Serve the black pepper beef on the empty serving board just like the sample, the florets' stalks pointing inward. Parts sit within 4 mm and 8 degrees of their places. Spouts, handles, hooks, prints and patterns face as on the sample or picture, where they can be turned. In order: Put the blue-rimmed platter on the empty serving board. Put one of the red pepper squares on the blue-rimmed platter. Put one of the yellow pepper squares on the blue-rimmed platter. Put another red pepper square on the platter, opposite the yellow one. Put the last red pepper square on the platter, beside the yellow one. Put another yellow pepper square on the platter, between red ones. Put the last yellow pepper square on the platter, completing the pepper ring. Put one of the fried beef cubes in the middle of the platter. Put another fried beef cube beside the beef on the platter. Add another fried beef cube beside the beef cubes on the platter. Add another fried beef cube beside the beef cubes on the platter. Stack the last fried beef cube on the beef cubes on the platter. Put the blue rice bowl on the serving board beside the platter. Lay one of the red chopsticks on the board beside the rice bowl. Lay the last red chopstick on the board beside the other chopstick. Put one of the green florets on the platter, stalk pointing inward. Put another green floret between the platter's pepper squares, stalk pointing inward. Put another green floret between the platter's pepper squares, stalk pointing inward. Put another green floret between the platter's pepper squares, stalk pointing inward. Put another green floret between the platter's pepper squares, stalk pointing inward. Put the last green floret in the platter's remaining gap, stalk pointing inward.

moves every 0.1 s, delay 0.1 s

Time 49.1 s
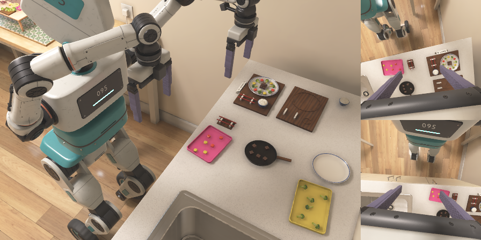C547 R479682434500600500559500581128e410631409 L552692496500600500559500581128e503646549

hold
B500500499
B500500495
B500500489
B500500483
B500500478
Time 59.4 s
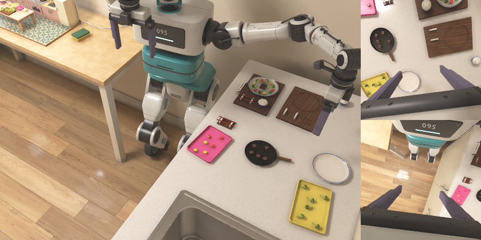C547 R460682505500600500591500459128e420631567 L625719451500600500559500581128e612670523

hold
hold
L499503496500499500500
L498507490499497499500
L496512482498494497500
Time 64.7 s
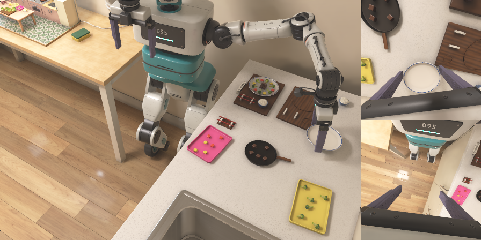C547 R459682505500600500591500459128e420631567 L625739455513599497516501599122e615669532

L500495551501487500500
L500495553501486500500
L500495552501487501500
L500496552501488501500
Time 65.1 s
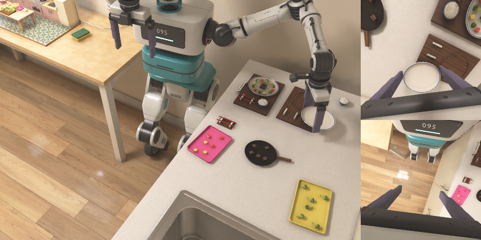C547 R459682505500600500591500459128e420631567 L625737478513599499496501600122e614659553

L500497550501489500500
L500498545501491500500e494500540
L500501539501493500500e500513536
L500504530501496500500e502517529
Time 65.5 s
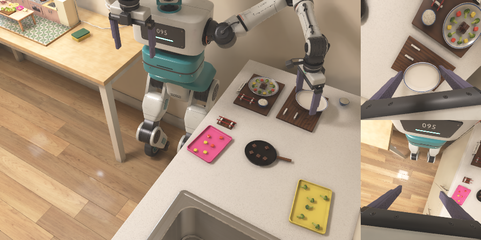C547 R459682505500600500591500459128e420631567 L625737498512599501481501598121e612659572

L500507520501498500500e503515518
L500509509e504513507
L501508502501500500490e505510501
L501505500501500500490e505509499
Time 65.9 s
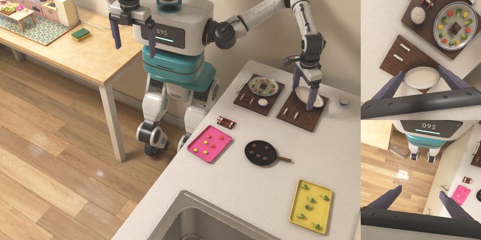C547 R459682505500600500591500459128e420631567 L625740503512599502480500598116e613665577

L500502500500500500490e503507500
Le501503500
hold
hold
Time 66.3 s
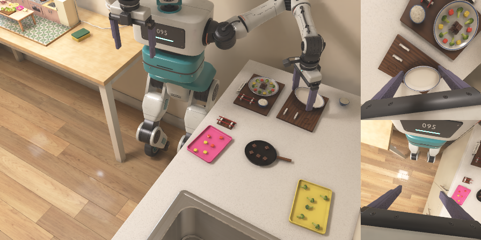C547 R460682505500600500591500459128e420631567 L625741504512599502480500598115e614667577

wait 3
L500500499
L498500499
L497500498
L496501498500500501500
L497502499500500502500
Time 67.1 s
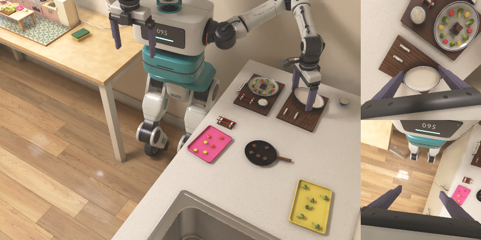C547 R460682505500600500591500459128e420631567 L624741503512599502480500598115e614667576

L498503499499500503500
L498504499499500504490
L498505500499500504500
L499506500499500504500
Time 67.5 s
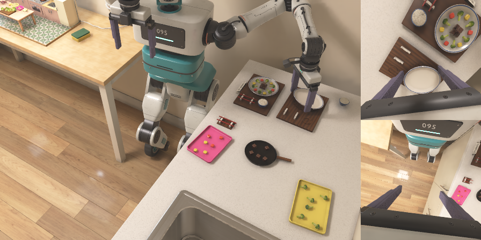C547 R460682505500600500591500459128e420631567 L623742502507600501480500598114e615669576

L500505500499500504500
L501504500499500503500
L500503500500500503500
hold
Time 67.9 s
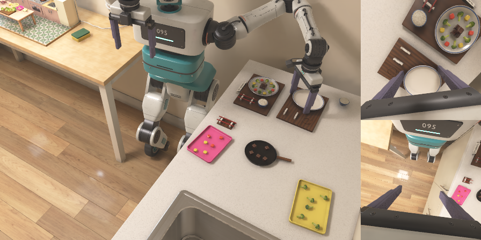C547 R460682505500600500591500459128e420631567 L623744502502600500480500598113e615670577

L500501500
hold
hold
L501501500500500500515
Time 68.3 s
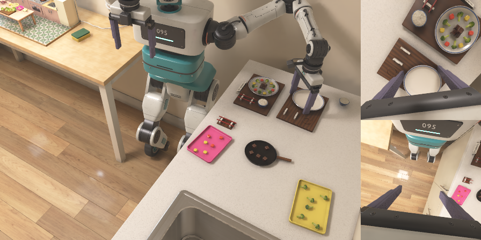C547 R459682505500600500591500459128e420631567 L622745502500600500480500598113e616670577

hold
L500500500
hold
hold
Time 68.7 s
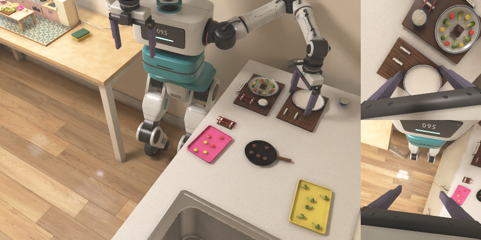C547 R460682505500600500591500459128e420631567 L623745502500600500480500598128e616670577

hold
L502499501
L505499501
L506499501
L506499501
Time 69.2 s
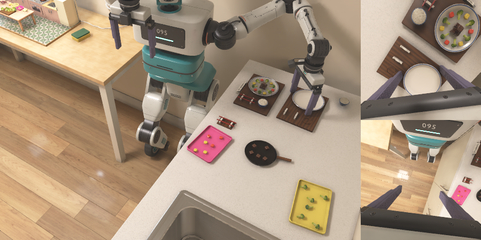C547 R460682505500600500591500459128e420631567 L624745503500600500480500598128e616670577

L505499501
hold
L501500500
L501500500500500500495
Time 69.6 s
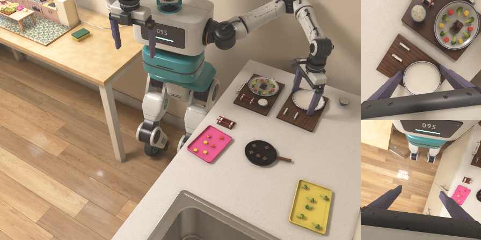C547 R460682505500600500591500459128e420631567 L626744503500600500480500598128e616671577

hold
hold
hold
L500500500499500500495
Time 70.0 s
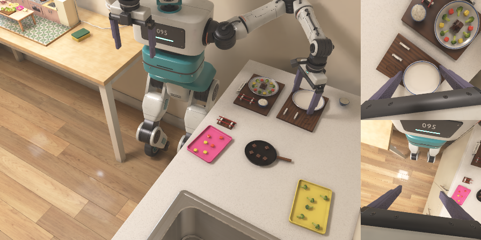C547 R460682505500600500591500459128e420631567 L626744503500600500480500598124e616671577

hold
L500500500500500500495
hold
hold
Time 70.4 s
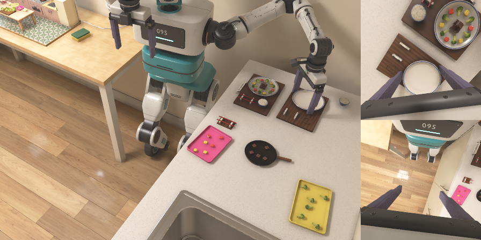C547 R460682505500600500591500459128e420631567 L626744503500600500480500598123e616671577

L499500500
L498500500
L497500500
L498501500
L499501500
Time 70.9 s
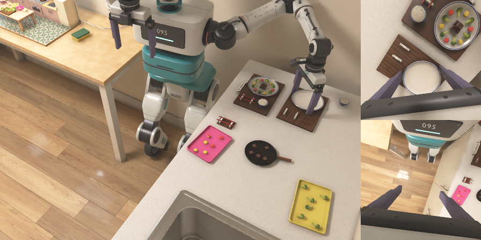C547 R460682505500600500591500459128e420631567 L625744503500600500480500598123e615671577

L499501500500500500510
hold
hold
hold
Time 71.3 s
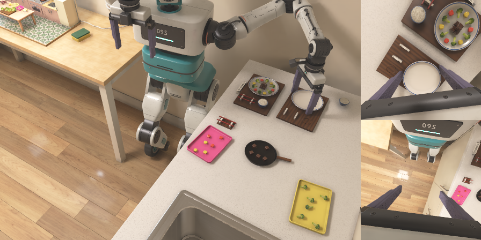C547 R460682505500600500591500459128e420631567 L625745503500600500480500598128e615671577

hold
hold
L500494500
L498488499
L490485495
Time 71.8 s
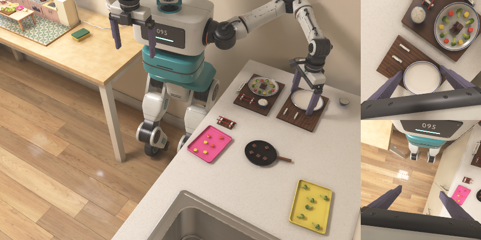C547 R460682505500600500591500459128e420631567 L625743503500600500480500598128e615670578

L479484488500501500460
L467488481500504500460
L458493477500506501460e507501476
L454495476500507501460
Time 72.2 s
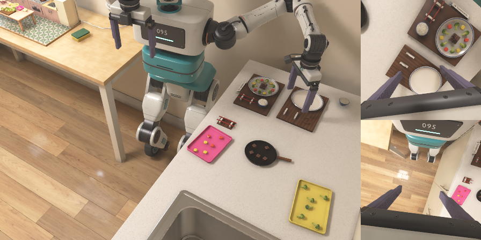C547 R459682505500600500591500459128e420631567 L613737497501600500483500599110e617668571

L454496475500509500460
L454497474500510500460
L455498474500511501460
L455498475500513501460
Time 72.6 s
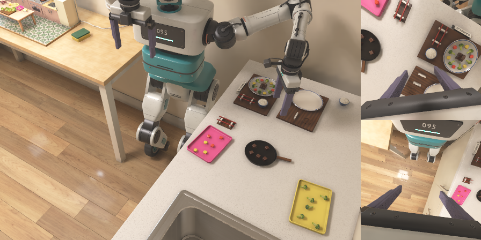C547 R459682505500600500591500459128e420631567 L593735486501600500497500600072e619670554

L454498475500514501464
L455499475500513501500e500529446
L458500476499513500500e496545441
L469500482499510500500e493544452
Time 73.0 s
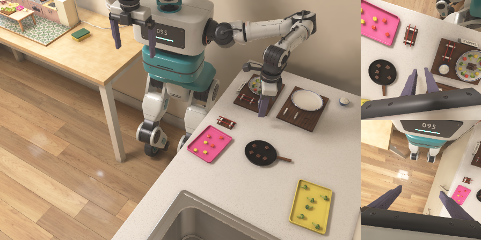C547 R459682505500600500591500459128e420631567 L573735475501600501518499598025e618683529

L482500489500505501500
L490500494500502501500
L490500495499503501500e493526481
Re501499500 L489500494500503500500e491517483
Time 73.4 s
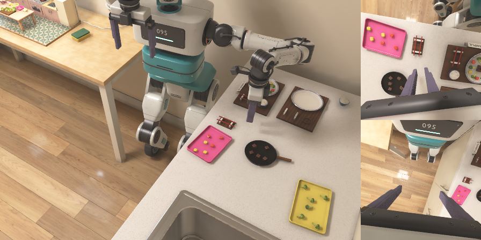C547 R460682505500600500591500459128e420631567 L565735471500600500525500597025e615698518

L489500494500503500500e492506485
Re500500500 L488499493500503500500e493499488
L489500494500503500500e493499488
L486499492499504500500e491502485
